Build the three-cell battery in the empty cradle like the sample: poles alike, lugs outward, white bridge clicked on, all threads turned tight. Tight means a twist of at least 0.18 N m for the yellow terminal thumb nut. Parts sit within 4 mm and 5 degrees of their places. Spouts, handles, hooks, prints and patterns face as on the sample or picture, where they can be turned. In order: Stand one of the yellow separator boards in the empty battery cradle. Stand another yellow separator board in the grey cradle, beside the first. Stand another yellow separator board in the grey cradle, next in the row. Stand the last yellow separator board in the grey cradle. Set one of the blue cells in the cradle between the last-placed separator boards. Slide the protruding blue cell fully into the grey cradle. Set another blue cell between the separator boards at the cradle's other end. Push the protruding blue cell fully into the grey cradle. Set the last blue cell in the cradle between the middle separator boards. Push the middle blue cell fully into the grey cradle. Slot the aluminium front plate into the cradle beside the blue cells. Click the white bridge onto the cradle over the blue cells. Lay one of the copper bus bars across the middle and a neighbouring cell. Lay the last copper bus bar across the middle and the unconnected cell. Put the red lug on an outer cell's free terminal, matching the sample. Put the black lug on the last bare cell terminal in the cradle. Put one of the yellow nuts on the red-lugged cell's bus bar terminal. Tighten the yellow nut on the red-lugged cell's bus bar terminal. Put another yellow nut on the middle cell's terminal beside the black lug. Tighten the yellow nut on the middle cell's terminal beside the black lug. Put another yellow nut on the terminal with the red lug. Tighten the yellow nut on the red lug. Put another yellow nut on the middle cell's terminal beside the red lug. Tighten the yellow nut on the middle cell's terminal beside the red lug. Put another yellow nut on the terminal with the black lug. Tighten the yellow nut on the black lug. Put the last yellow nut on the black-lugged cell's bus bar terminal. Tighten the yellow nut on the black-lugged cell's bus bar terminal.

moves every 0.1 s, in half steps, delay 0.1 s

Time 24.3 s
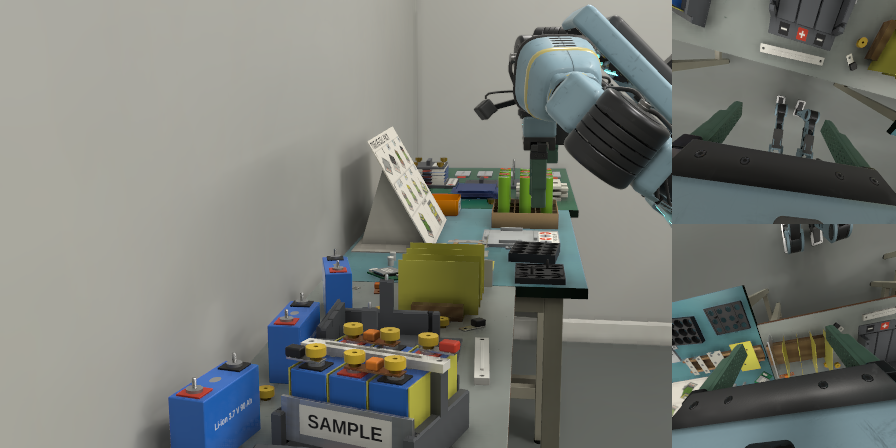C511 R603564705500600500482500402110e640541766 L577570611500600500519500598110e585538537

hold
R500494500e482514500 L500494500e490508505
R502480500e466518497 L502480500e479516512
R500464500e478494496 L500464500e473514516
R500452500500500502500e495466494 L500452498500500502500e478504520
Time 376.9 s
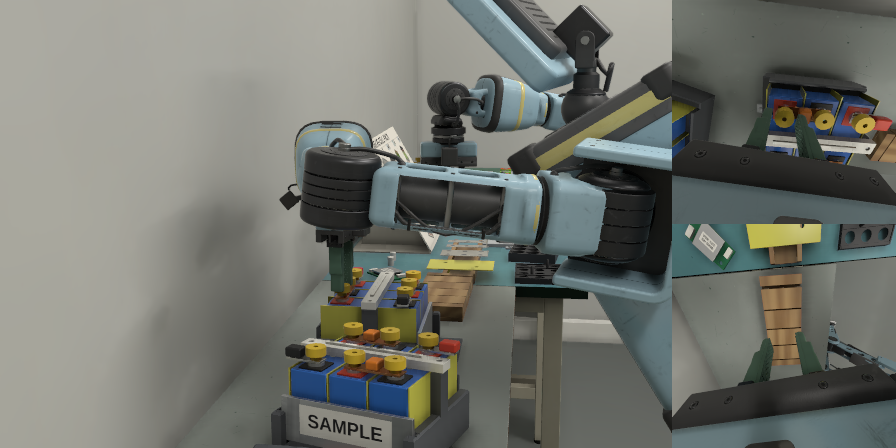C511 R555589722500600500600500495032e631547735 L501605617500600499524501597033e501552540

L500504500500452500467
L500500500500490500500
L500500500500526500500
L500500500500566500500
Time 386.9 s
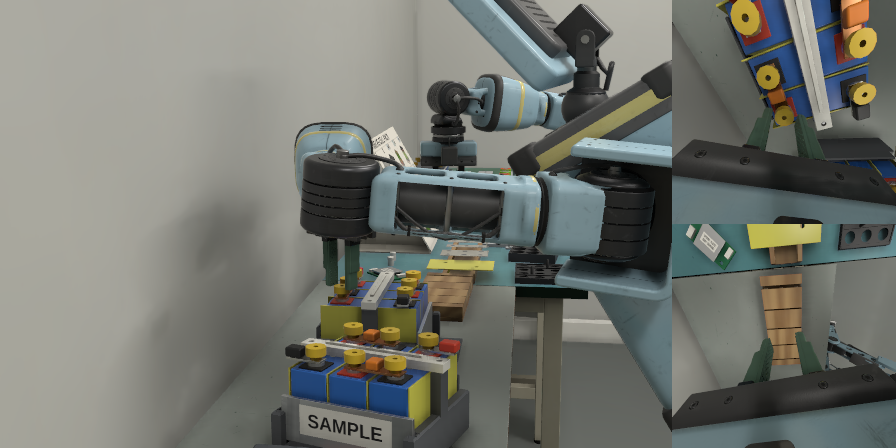C511 R555589722500600500600500495032e631547735 L501605618500600500579500438033e500554540

L500500502500388502500e500496502
L500500500500390500500
L500498500502388500500e502488496
L500500500502388500500
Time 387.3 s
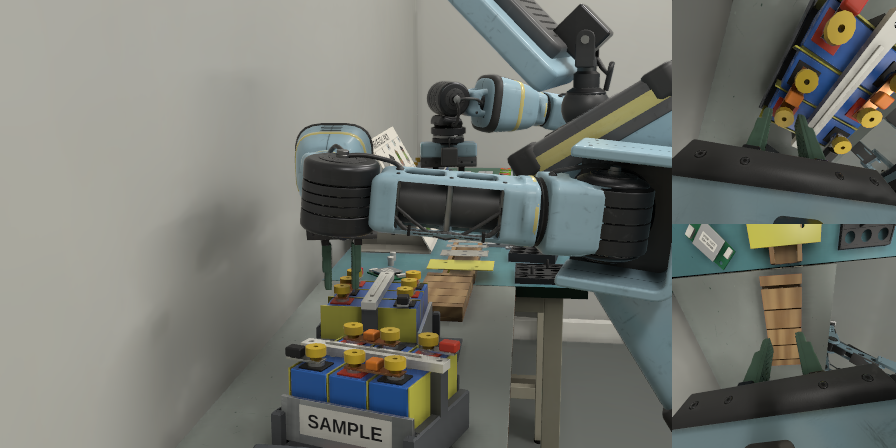C511 R555590722500600500600500495032e631547735 L501605618500600499599501516033e500554540

L500500500500390500500
L500504500500388500500e500494498
L500498500500388500500
L502498498500388500500
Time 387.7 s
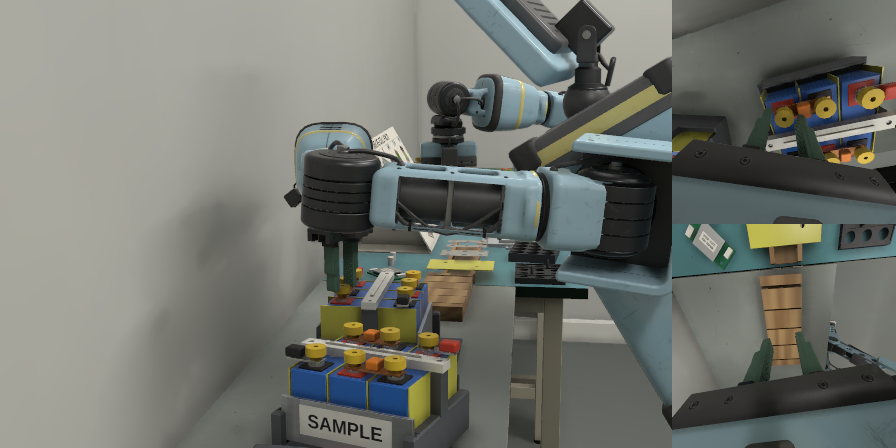C511 R555590722500600500600500495032e631547735 L501605618499600500555500583033e500552540

L500498500500388500500
L500502500500388500500e500488500
L500500500500394500500
L500498500500420500500
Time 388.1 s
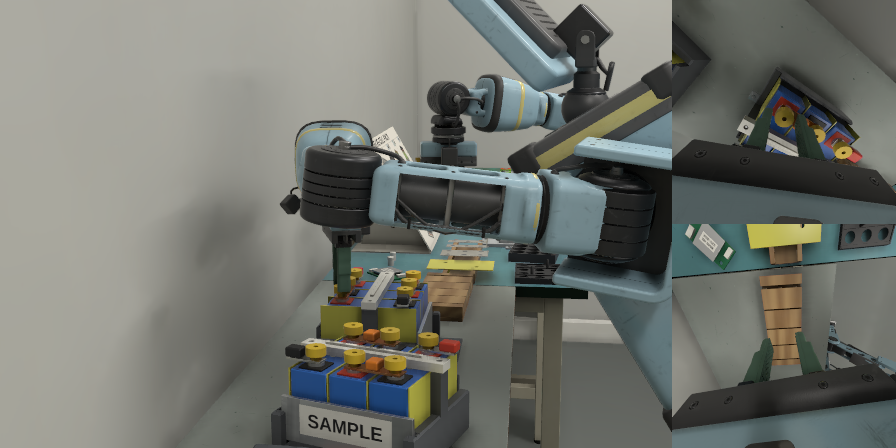C511 R555590722500600500600500495032e631548735 L501605617500600499476500597033e501551540

L500498502502452500468
L500502500500490500500
L500502500500526500500
L500502500500566500500
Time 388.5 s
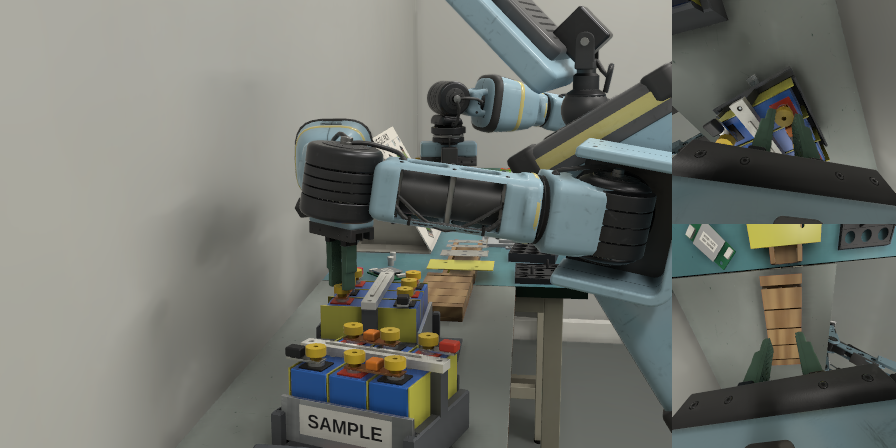C511 R555589722500600500600500495032e631548735 L501605618500600500442500581024e501550540

L500502500500596500500e500502500
L500502500500608500500
L500502500500610500500
L500502500500610500500
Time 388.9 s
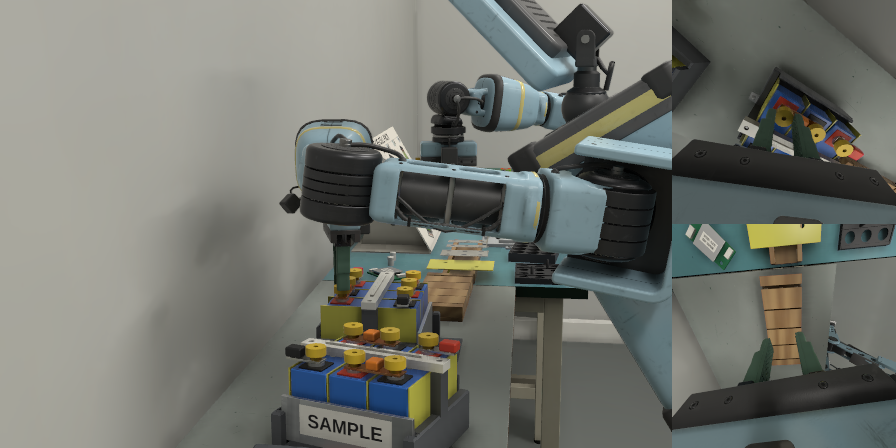C511 R555589722500600500600500495032e631547735 L501605618500600500499500600024e501551540

L500502500500608500500e500502498
L500502500500610500500
L500502500498610500500
L500500500498610500500
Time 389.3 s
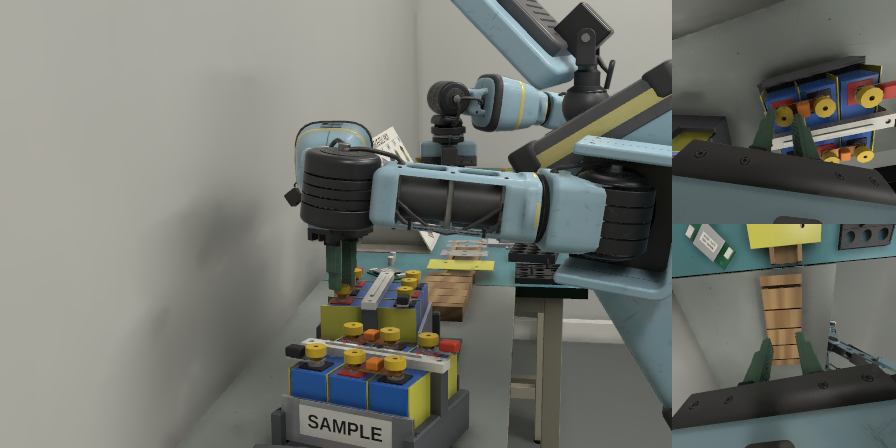C511 R555589722500600500600500495032e631547735 L501605618500600500572500569024e500553540

L500500500500610500500e500502498
L500500500500610500500
L500500498500610500500
L500500500500610500500
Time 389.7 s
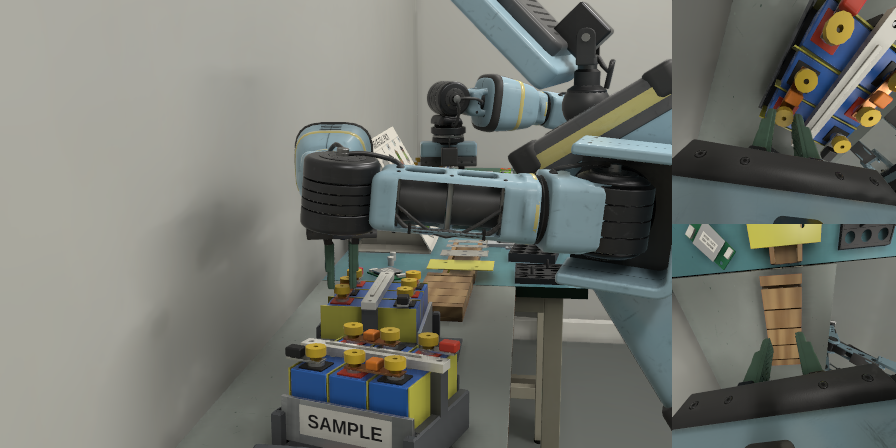C511 R555589722500600500600500495032e631547735 L501605618500600500600500495024e500554540

L500500500498610500500e500500500
L500500500500610500500
L500500498500610500500
L500500498500610500500
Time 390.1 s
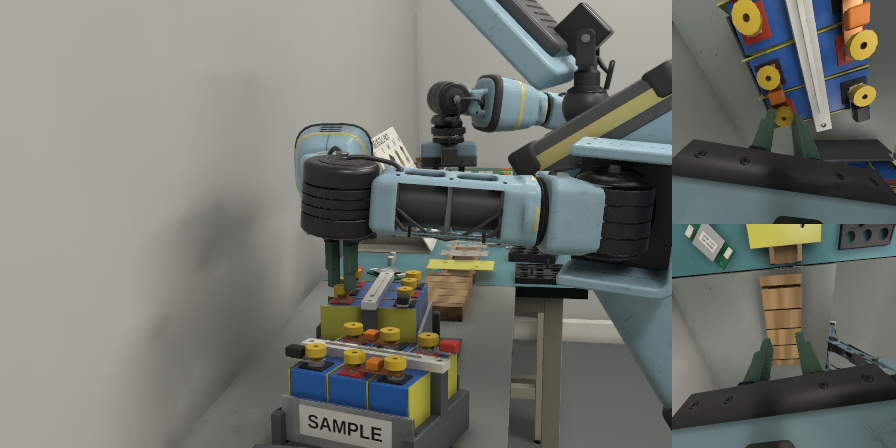C511 R555590722500600500600500495032e631547735 L501605618500600500565500424024e500555540

L500500498498610500500e500500500
L500500500498610500500
L500500500500610500500
L500500498500610500500e500500498
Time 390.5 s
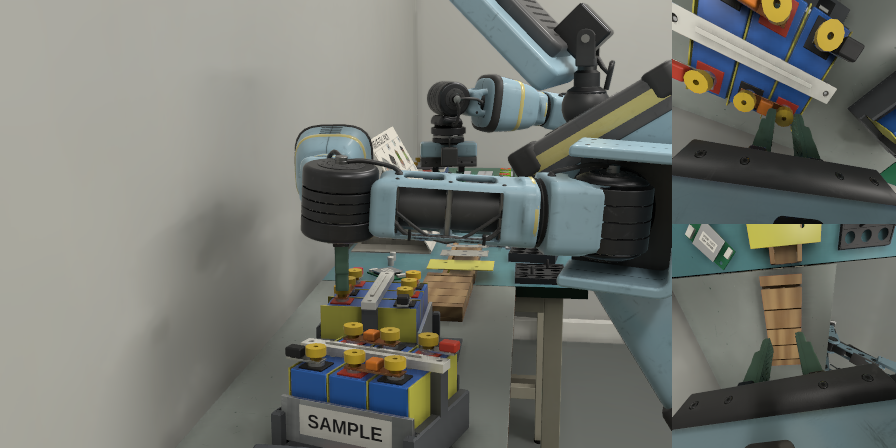C511 R555590722500600500600500495032e631547735 L501605618500600500490500401024e500556540

L500500498500606500500
L500500498498582500500
L500500498498554500500
L498500500500528500500
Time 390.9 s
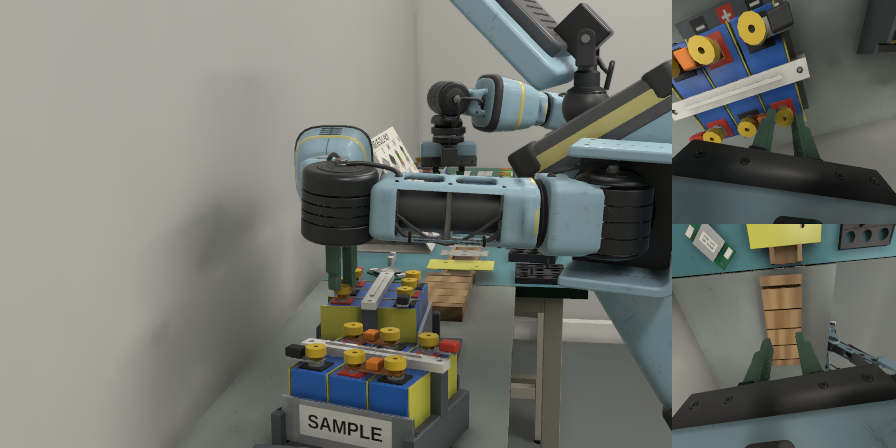C511 R555590722500600500600500495032e631547735 L501605618500600500428500431024e500557540

hold
hold
L500500500500504502510
L500500500500504502509
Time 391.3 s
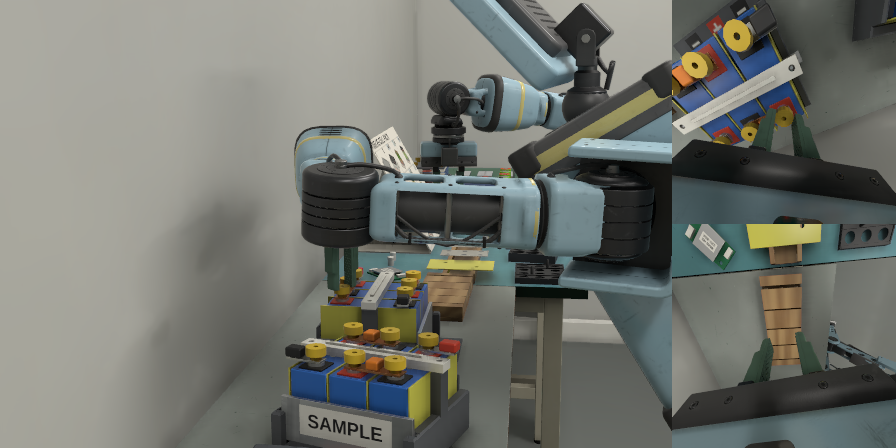C511 R555589722500600500600500495032e631547735 L501605618500600500421500439024e500557540

hold
hold
L500500500
hold
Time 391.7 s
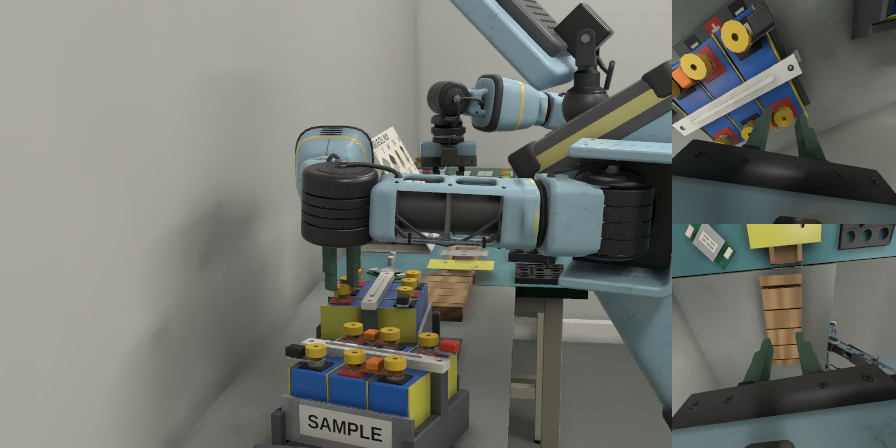C511 R555590722500600500600500495032e631547735 L501605618499600500420499441033e500557540

hold
L500500500500500500467
hold
hold
hold
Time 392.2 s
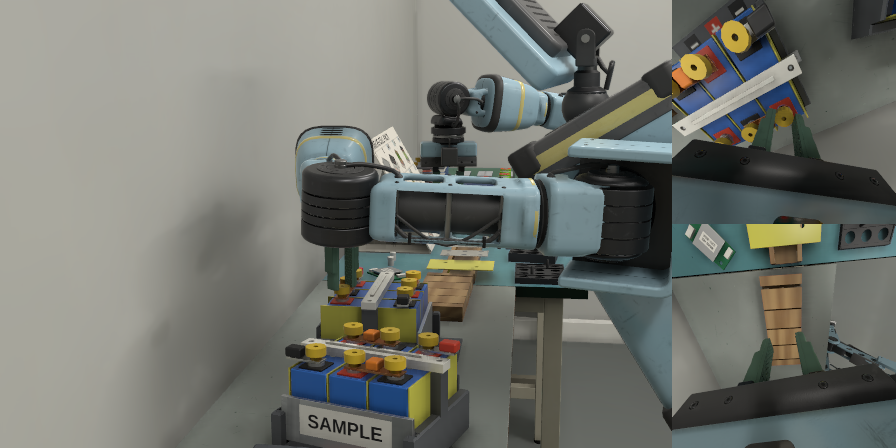C511 R555590722500600500600500495032e631547735 L501605618499600500420499441024e500557540

L498500500500508500500
L500500500500524500500
L500500500500530500500
L500500498500524500500
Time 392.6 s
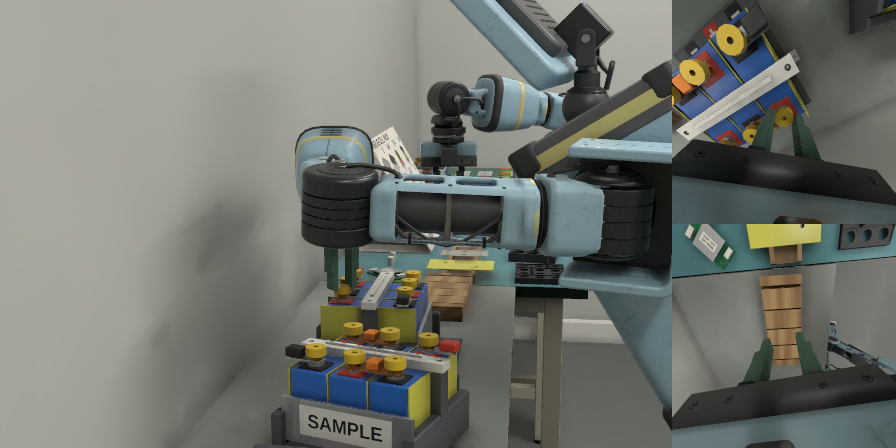C511 R555590722500600500600500495032e631547735 L501605618499600500415499448025e500558540

L500500498498522500500
L500500498498530500500
L498500500500530500500
L498500500500518500500
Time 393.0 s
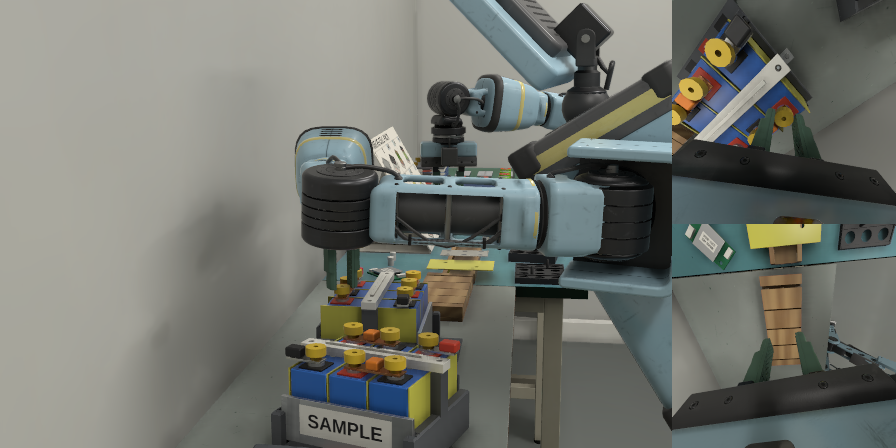C511 R555590722500600500600500495032e631547735 L501605618500600500407500464026e500558540

hold
hold
L500500498500502500510
L500500498500502500507
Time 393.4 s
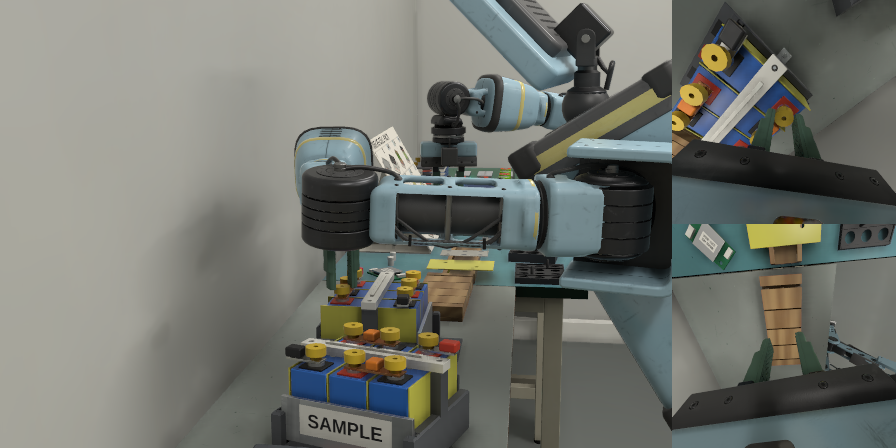C511 R555590722500600500600500495032e631547735 L501605618500600500405500468026e500558540

hold
hold
hold
hold
L500484502500496500500e500486504
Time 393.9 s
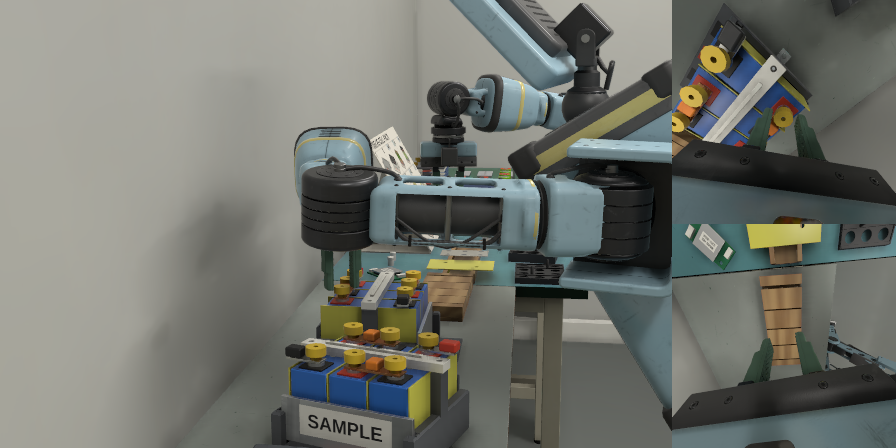C511 R555590722500600500600500495032e631547735 L501605617500600500405500468033e500558540

L502466500500490500500e502472500
L508442495500482500500
L517426486500474500540
L537430467500468500540
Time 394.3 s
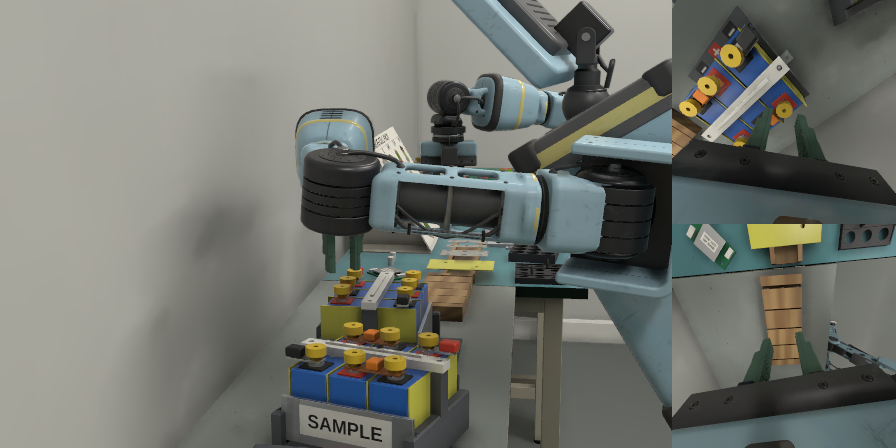C511 R555589722500600500600500495032e631547735 L502596617500600500409500459033e500553540

L558436449500466500540
L573448437500466500532e508464451
Re500504500 L576458435500468500500
L573466439500472500500
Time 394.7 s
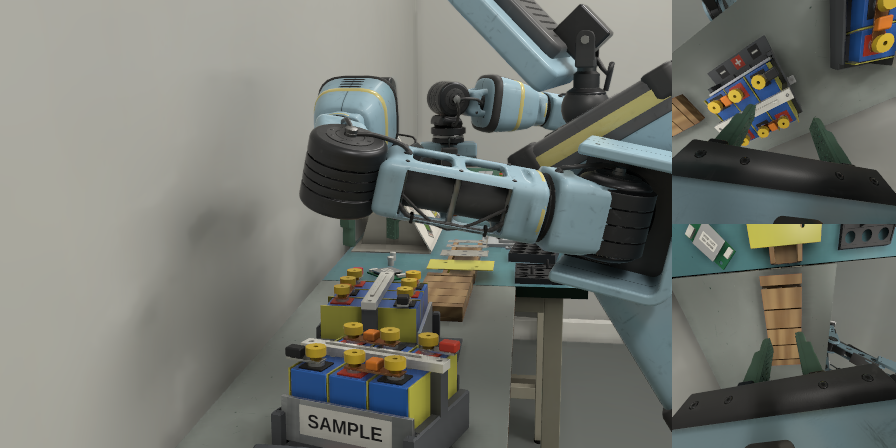C511 R555590722500600500600500495032e631547735 L515584606499600500422500438080e501546532

L564468448500476498500
L547482462498482498500
L528488475498488498500
L513494489500494498500
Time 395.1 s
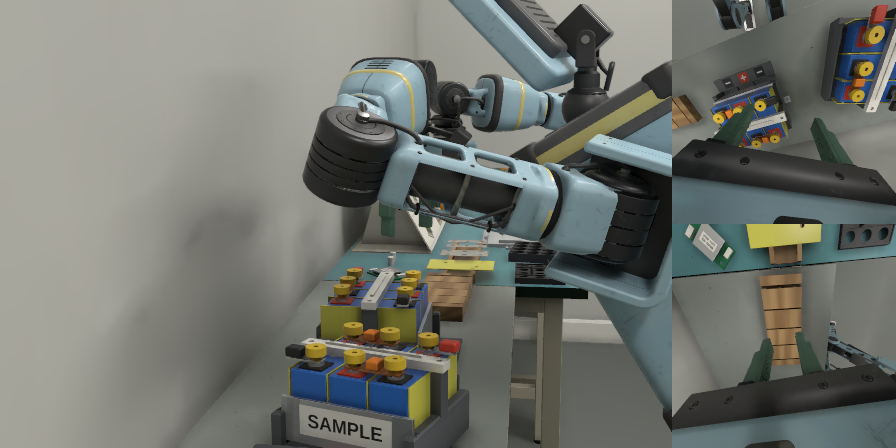C511 R555589722500600500600500495032e631547735 L527578596499600500432499426080e503541524

L506496495
hold
hold
hold
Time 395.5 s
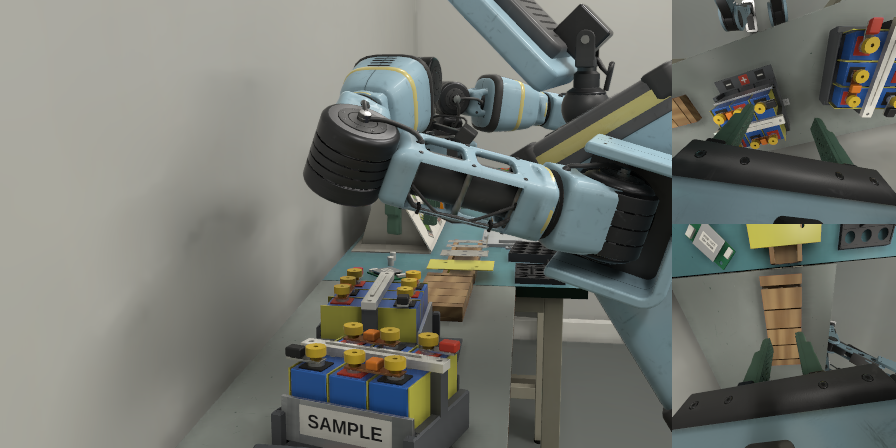C511 R555590722500600500600500495032e631547735 L528577595500600500434500425080e504540523

hold
hold
hold
hold
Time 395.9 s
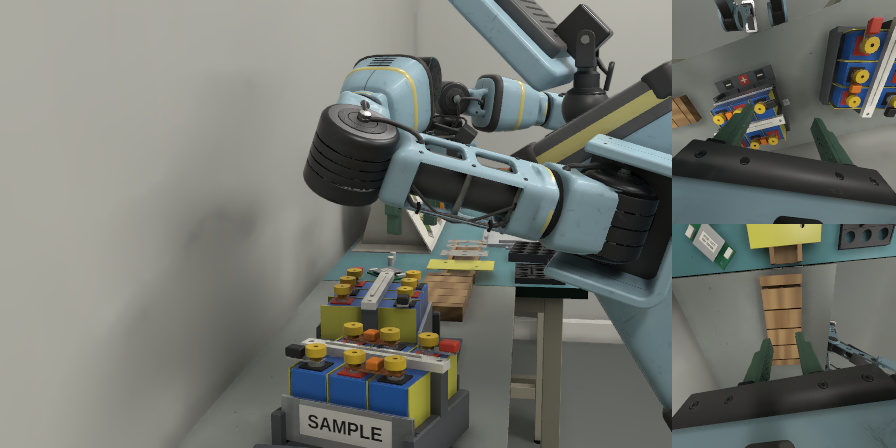C511 R555589722500600500600500495032e631547735 L528577595500600500434500425080e504540523

hold
hold
hold
hold
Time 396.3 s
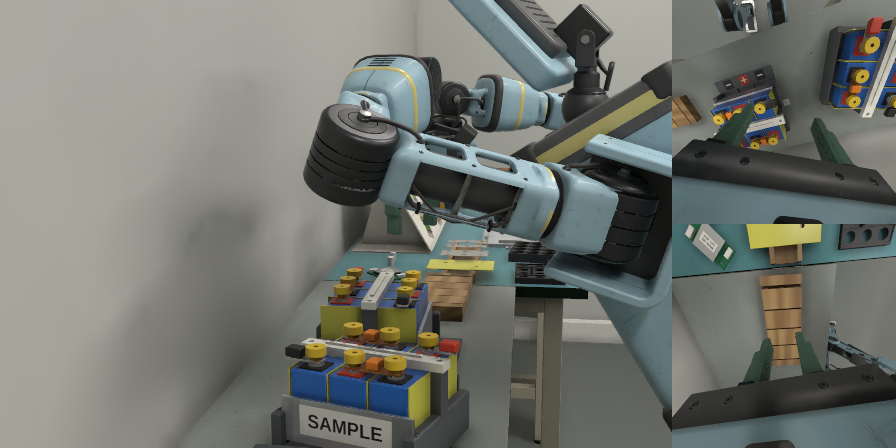C511 R555589722500600500600500495032e631547735 L528577595500600500434500425080e504540523

done
